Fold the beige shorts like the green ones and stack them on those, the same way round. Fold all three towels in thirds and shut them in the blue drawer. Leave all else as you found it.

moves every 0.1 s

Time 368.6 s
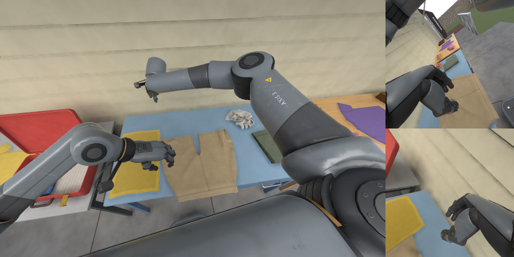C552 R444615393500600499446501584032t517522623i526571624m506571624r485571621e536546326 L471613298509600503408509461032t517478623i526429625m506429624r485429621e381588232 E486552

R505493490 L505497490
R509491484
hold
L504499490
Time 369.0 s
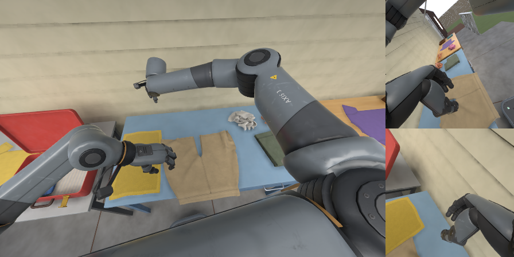C552 R445613391500600500446500584032t517522623i526571624m506571624r485571621e538545326 L472612295508600503408509461032t517478623i526429625m506429624r485429621e380588230 E486552

hold
hold
hold
hold
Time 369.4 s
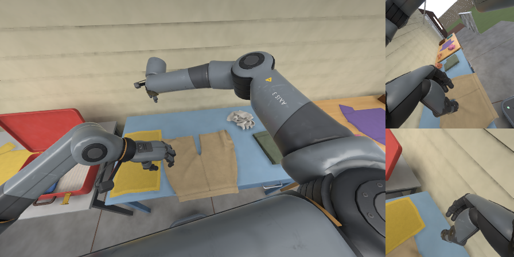C552 R444614394500600500446500584032t517522623i526571624m506571624r485571621e536547330 L471613299508600504408509461032t517478623i526429625m506429624r485429621e380589236 E486552

hold
R504495493 L504498493
R503496492 L503499492
R500503497e500505500 L500504497e500505500
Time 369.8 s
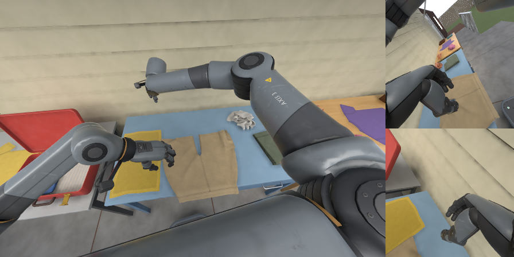C552 R444613395500600500446500584032t517522623i526571624m506571624r485571621e534547330 L471613299508600504408509461032t517478623i526429625m506429624r485429621e379589237 E486552

R498511503e500509500 L498510503e500509500
R498516505e500513500 L498514505e500513500
R499517503e500516500 L499516503e500516500
R501518499e500519500 L501519499e500519500
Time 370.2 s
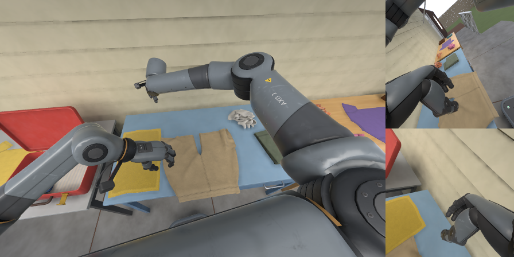C552 R444615394500600499446501584032t517522623i526571624m506571624r485571621e535547328 L471613298508600503408509461032t517478623i526429625m506429624r485429621e380589234 E486552

R502519497e500521500 L502521497e500520500
R501523497e499523500 L501524497e500521498
R499525500e499523500 L499524500e500522498
R499523502e499521500 L499522502e500521500
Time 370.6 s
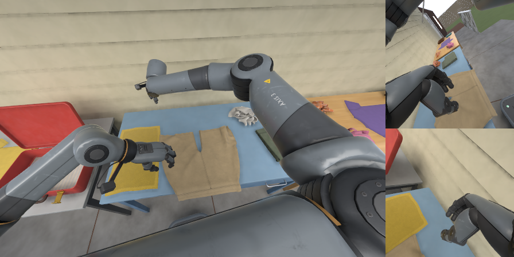C552 R444615395500600500446500584032t517522623i526571624m506571624r485571621e534548330 L471614299508600504408509461032t517478623i526429625m506429624r485429621e380589236 E486552

R499521501e500520500 L500521502e500521501
R500520500e500520500 L500520500e500521500
R501519499e500521500 L501520499e500521500
R501520498e500521500 L501520498e500521500
